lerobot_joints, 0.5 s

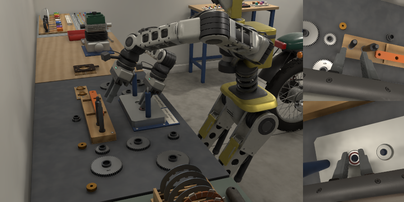R joints 79 11 -92 108 -132 92 96, 429 32 58, 50 2 -87, 2 -100 -1, 22. L joints 120 30 -125 93 -93 55 65, 579 156 162, 50 1 -86, 2 -100 0, 32. Torso joints 373. Base. Camera 710 1248 648, -23 -88 -42, -97 26 -1
{"right_j1.pos": 78.7, "right_j2.pos": 11.1, "right_j3.pos": -92.4, "right_j4.pos": 107.7, "right_j5.pos": -131.9, "right_j6.pos": 91.6, "right_j7.pos": 95.5, "right_grip.pos": 20, "left_j1.pos": 119.7, "left_j2.pos": 29.8, "left_j3.pos": -125.4, "left_j4.pos": 93.2, "left_j5.pos": -93.0, "left_j6.pos": 54.9, "left_j7.pos": 65.4, "left_grip.pos": 29, "t1.pos": 372.7, "forward.pos": 0.0, "left.pos": 0.0, "turn_left.pos": 0.0}

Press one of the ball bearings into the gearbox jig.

{"right_j1.pos": 76.8, "right_j2.pos": 10.9, "right_j3.pos": -94.2, "right_j4.pos": 106.4, "right_j5.pos": -134.1, "right_j6.pos": 89.9, "right_j7.pos": 95.8, "right_grip.pos": 20, "left_j1.pos": 119.5, "left_j2.pos": 29.7, "left_j3.pos": -125.4, "left_j4.pos": 92.8, "left_j5.pos": -92.9, "left_j6.pos": 54.8, "left_j7.pos": 65.1, "left_grip.pos": 29, "t1.pos": 372.4, "forward.pos": 0.0, "left.pos": 0.0, "turn_left.pos": 0.0}
